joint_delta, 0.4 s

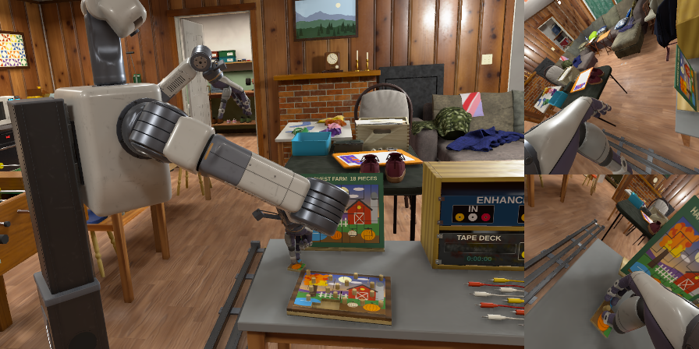R joints 55 35 -91 96 38 -40 35, 514 -54 29, 0 0 -100, 74 68 0, 16, tips 15 31 124, 24 63 126, 6 62 126, -10 40 66, -21 39 59. L joints 75 57 -44 110 66 -98 40, 551 296 446, 0 0 -100, -100 0 0, 96, tips 15 12 123, 21 -106 124, 4 -106 125, -13 -107 122, -28 -104 102. Torso joints 754. Base. Camera -242 -1014 611, 55 80 -25, 82 -57 -6

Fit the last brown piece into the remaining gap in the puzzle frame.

R494496500491495507499484t500509500i500488499m500489500r500500500l500500500 B500500500
